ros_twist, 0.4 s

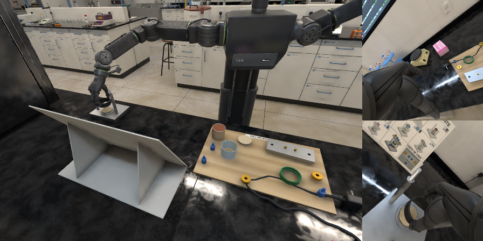R 274 -710 984, 0 0 -100, 96 -27 0, 54, tips 13 3 105, 20 69 105, 5 70 105, -9 35 47, -18 35 43. L 443 290 1239, 0 0 -100, -100 0 0, 81, tips 13 10 103, 18 -89 104, 3 -90 105, -11 -90 102, -24 -88 86. Base. Camera 993 -233 1424, -79 -11 -60, -11 99 -5

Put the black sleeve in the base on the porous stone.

right_twist: {linear: {x: -0.001, y: 0.001, z: -0.012}, angular: {x: 0.00, y: 0.00, z: 0.00}}
right_gripper: {position: 0.040}
right_thumb: {thumb_x: 0.000, thumb_y: 0.000, thumb_z: 0.000}
right_index: {index_x: 0.000, index_y: 0.000, index_z: 0.000}
right_middle: {middle_x: 0.000, middle_y: 0.000, middle_z: 0.000}
right_ring: {ring_x: 0.000, ring_y: 0.000, ring_z: 0.000}
right_little: {little_x: 0.000, little_y: 0.000, little_z: 0.000}
left_twist: {linear: {x: 0.000, y: 0.000, z: 0.000}, angular: {x: 0.00, y: 0.00, z: 0.00}}
left_gripper: {position: 0.081}
left_thumb: {thumb_x: 0.000, thumb_y: 0.000, thumb_z: 0.000}
left_index: {index_x: 0.000, index_y: 0.000, index_z: 0.000}
left_middle: {middle_x: 0.000, middle_y: 0.000, middle_z: 0.000}
left_ring: {ring_x: 0.000, ring_y: 0.000, ring_z: 0.000}
left_little: {little_x: 0.000, little_y: 0.000, little_z: 0.000}
cmd_vel: {linear: {x: 0.000, y: 0.000}, angular: {z: 0.000}}
